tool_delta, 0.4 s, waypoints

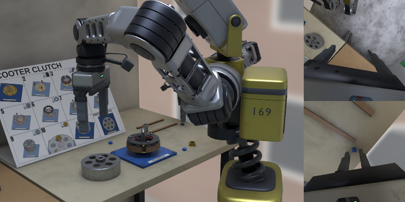R 129 585 1751, 0 100 0, 1 0 100, 28. L -142 322 963, 0 100 0, -27 0 -96, 110. Base. Camera 618, 0 28 96, 100 1 0

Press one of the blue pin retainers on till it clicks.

R502501518 L500500500 B500500500
